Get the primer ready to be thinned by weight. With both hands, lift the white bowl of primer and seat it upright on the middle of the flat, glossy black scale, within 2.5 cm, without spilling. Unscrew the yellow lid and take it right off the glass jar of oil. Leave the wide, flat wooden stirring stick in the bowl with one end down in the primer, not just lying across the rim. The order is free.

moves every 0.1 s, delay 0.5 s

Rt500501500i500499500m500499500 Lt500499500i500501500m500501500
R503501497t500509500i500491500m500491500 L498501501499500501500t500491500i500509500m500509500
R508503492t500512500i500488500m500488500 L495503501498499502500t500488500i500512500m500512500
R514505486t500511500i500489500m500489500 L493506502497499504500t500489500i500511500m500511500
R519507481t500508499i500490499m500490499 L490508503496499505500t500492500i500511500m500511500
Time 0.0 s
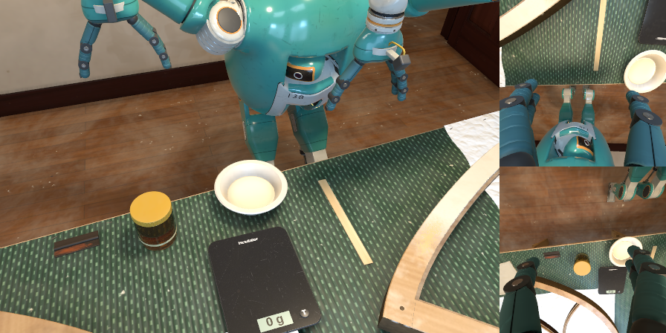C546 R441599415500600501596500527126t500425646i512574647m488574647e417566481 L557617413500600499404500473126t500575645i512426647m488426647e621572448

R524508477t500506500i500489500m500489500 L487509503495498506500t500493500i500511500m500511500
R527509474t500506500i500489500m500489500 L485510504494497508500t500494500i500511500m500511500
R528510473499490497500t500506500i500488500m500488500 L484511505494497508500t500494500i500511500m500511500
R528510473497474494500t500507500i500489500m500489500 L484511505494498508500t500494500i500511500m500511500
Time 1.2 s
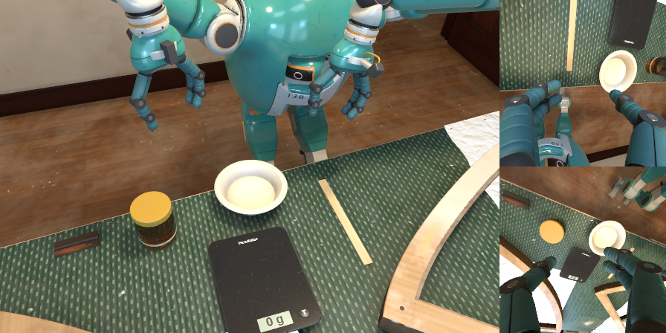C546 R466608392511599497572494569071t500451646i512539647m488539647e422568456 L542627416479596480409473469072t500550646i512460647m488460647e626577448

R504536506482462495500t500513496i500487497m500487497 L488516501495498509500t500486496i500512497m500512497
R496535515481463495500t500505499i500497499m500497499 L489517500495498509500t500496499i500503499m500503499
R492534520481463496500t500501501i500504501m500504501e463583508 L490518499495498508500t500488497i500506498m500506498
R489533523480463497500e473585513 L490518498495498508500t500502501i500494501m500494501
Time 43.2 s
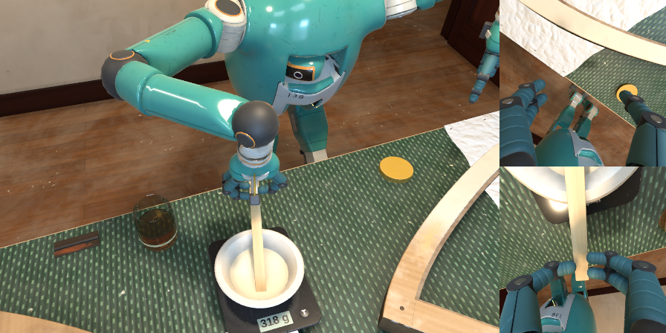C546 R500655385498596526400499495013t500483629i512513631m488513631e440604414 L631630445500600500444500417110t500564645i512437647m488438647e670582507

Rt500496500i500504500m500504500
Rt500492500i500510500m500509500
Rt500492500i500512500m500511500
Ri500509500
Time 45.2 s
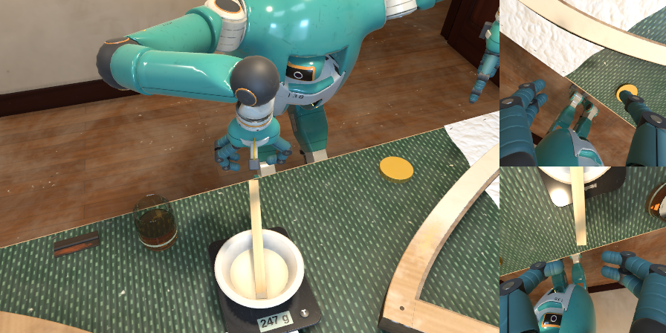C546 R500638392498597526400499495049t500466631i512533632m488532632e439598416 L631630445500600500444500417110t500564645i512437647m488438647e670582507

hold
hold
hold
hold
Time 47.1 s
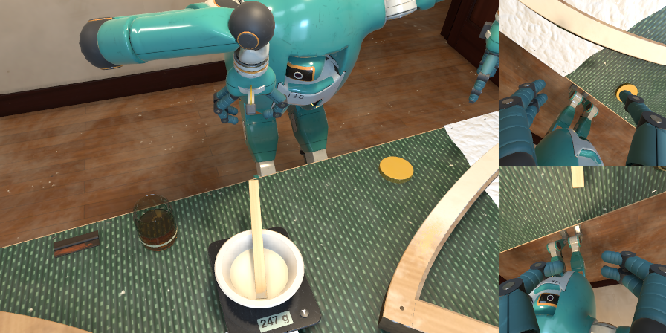C546 R499630414498596526400499495050t500466631i512533632m488532632e431592423 L631630445500600500444500417110t500564645i512437647m488438647e670582507

done
